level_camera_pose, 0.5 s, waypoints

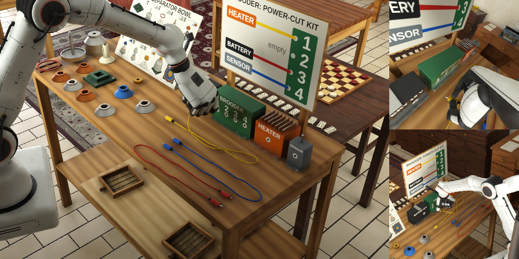R 13 880 1320, -11 95 31, 83 26 -49, 0, tips 24 50 156, 26 77 158, 9 64 89, -14 61 79, -32 60 72. Base. Camera 951, 0 59 81, 100 0 0
R503720580489595531583526451000t500500500i500500500m500500500r500500500l500500500 B500500500

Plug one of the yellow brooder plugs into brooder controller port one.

R507727579518595526571506429000t504527484i505478486
